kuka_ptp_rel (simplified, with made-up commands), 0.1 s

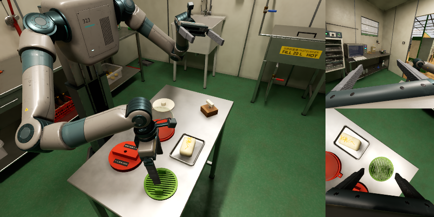R joints 47 39 -43 96 -122 99 8, 650 -286 109, 12 8 -99, 51 -86 -1, 115. L joints 32 33 -17 135 -138 57 29, 631 120 441, 77 -63 -7, -60 -77 22, 128. Torso joints 790. Camera 919 -607 700, -46 64 -62, 83 56 -5

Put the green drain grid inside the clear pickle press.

R: PTP_REL {A1 0.32, A2 -0.95, A3 -0.88, A4 -1.99, A5 -0.69, A6 0.34, A7 0.13}
